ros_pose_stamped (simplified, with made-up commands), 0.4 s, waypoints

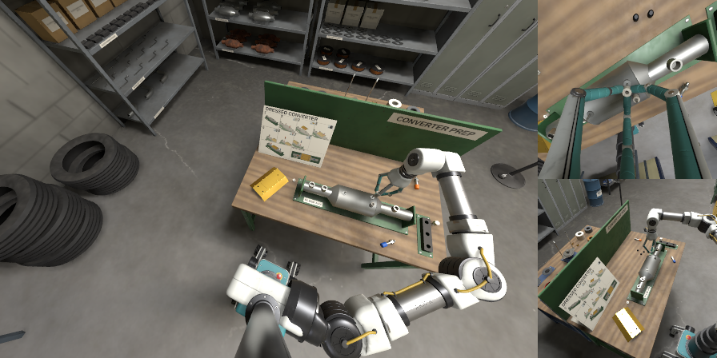R 624 -324 179, -1 0 -100, -83 -56 0, 12, tips 0 -14 199, 11 6 199, -9 5 199. Base. Camera 97 17 992, 41 19 -89, 41 -91 -1
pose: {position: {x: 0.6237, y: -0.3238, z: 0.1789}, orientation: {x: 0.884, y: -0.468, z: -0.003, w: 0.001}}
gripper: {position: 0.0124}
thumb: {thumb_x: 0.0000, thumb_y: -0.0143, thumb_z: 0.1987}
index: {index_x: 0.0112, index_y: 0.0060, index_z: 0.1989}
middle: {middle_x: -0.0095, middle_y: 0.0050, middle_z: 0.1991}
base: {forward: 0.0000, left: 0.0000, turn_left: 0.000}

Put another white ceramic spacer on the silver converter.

pose: {position: {x: 0.6221, y: -0.3234, z: 0.1569}, orientation: {x: 0.884, y: -0.468, z: -0.007, w: -0.002}}
gripper: {position: 0.0000}
thumb: {thumb_x: 0.0000, thumb_y: -0.0077, thumb_z: 0.1967}
index: {index_x: 0.0039, index_y: 0.0006, index_z: 0.1959}
middle: {middle_x: -0.0025, middle_y: -0.0020, middle_z: 0.1961}
base: {forward: 0.0001, left: 0.0001, turn_left: 0.000}
